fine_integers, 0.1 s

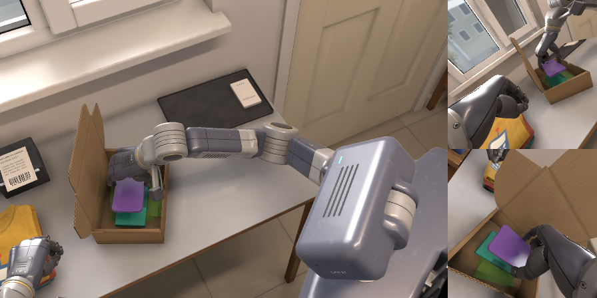R 576 -17 106, 11 -13 -98, 81 59 1, 43, tips 15 9 124, 16 90 126, 6 45 63, -10 42 56, -22 41 51. L 566 223 148, 16 -40 -90, -59 69 -41, 0, tips 15 -43 124, 21 -53 126, 4 -52 125, -13 -51 122, -28 -53 110. Base. Camera 42 340 1142, 33 -46 -83, -81 -58 0
57648,-1696,10552,13534,26515,-1021,4336,1458,883,12446,1558,8975,12564,625,4464,6293,-1010,4216,5606,-2185,4148,5076,56615,22340,14753,-10111,28739,-6826,0,1456,-4329,12388,2149,-5288,12582,429,-5219,12498,-1266,-5086,12194,-2795,-5287,10960,0,0,0

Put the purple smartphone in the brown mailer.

57746,-1617,9689,13529,26513,-1008,2835,1608,3181,12217,1590,6878,12464,626,4466,6285,-1061,4170,5666,-2146,4150,5071,56605,22325,14747,-10110,28741,-6815,0,1520,-4601,12312,2115,-5075,12484,419,-5234,12461,-1265,-5114,12192,-2785,-5322,10959,2,0,0
